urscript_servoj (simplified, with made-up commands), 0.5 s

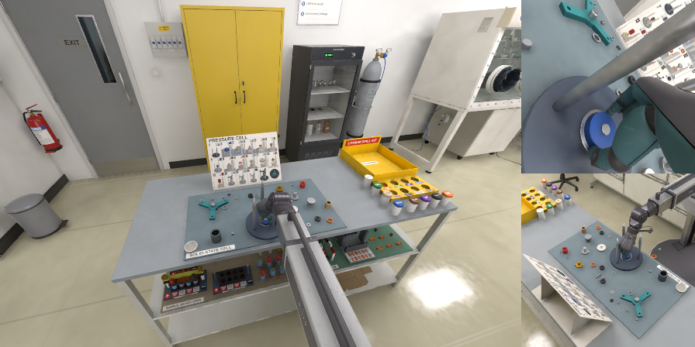R joints -14 89 89 9 -52 -31, 700 191 46, 10 -14 -99, 78 62 -1, 27, tips 14 12 122, 15 77 123, 7 33 70, -8 28 65, -17 31 56. Torso joints 609. Base. Camera 42 176 757, 82 4 -57, 5 -100 0
servoj([-0.2416, 1.5481, 0.089, 0.1627, -0.9063, -0.5469])
rq_move(180)
set_thumb([0.014, 0.012, 0.122])
set_index([0.015, 0.077, 0.123])
set_middle([0.007, 0.033, 0.070])
set_ring([-0.008, 0.028, 0.065])
set_little([-0.017, 0.031, 0.056])
set_torso([0.609])
set_base([0.000, 0.000, 0.0000])

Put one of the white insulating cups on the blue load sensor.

servoj([-0.2412, 1.6486, 0.091, 0.1516, -1.0057, -0.5279])
rq_move(132)
set_thumb([0.015, 0.001, 0.122])
set_index([0.015, 0.091, 0.122])
set_middle([0.007, 0.034, 0.080])
set_ring([-0.008, 0.030, 0.073])
set_little([-0.017, 0.031, 0.064])
